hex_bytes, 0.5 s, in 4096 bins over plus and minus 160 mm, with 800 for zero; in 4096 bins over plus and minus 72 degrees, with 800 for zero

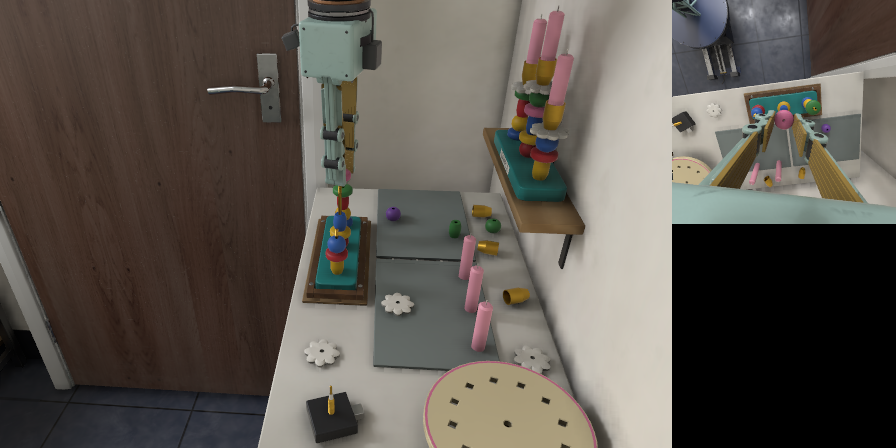R 4 402 805, 0 100 1, 34 -1 94, 37. Base. Camera 599, 0 54 84, 100 1 0

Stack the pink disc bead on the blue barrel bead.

8057F382E800800800D2C800800800
